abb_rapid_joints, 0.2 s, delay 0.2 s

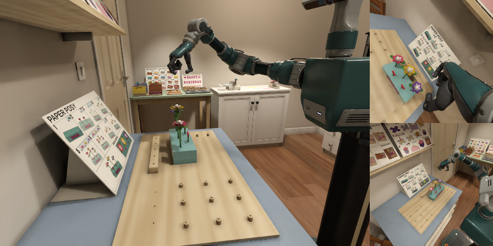R joints 99 54 -66 92 95 -84 3, 568 -200 322, 0 0 -100, 80 59 0, 29, tips 16 16 107, 16 78 108, 6 43 74, -10 40 66, -21 39 59. Torso joints 612. Base. Camera 490 691 404, 7 -94 -32, -100 -7 -3
MoveAbsJ [98.8,54.5,-66.0,91.5,94.7,-84.0,3.2], vmax, fine, tool0;
g_MoveTo 29.3;
Set_thumb [15.6,16.4,106.8];
Set_index [15.8,78.1,107.8];
Set_middle [6.3,43.5,74.1];
Set_ring [-9.7,40.1,66.1];
Set_little [-21.2,39.1,59.4];
Set_torso [611.8];
Set_base [0.0,0.0,0.0];

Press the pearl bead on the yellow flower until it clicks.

MoveAbsJ [99.4,56.8,-63.4,86.8,98.7,-88.1,-6.1], vmax, fine, tool0;
g_MoveTo 29.8;
Set_thumb [15.5,16.3,106.6];
Set_index [15.6,78.1,107.8];
Set_middle [6.3,43.5,74.2];
Set_ring [-9.8,40.1,65.7];
Set_little [-20.6,38.7,58.7];
